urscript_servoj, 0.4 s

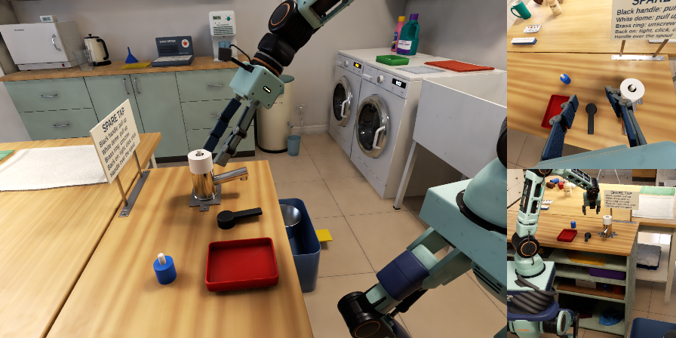R joints 56 15 15 112 46 39 93, 510 -261 960, 62 12 -78, 18 -98 0, 64. Torso joints 241. Base. Camera 563 258 1206, -21 -84 -50, -96 27 -4
servoj([0.9844, 0.2569, 0.2534, 1.9515, 0.8085, 0.6741, 1.6256])
rq_move(136)
set_torso([0.241])
set_base([0.000, 0.000, 0.0000])

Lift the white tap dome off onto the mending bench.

servoj([1.0616, 0.4173, 0.2180, 1.7129, 0.7258, 0.7773, 1.6640])
rq_move(96)
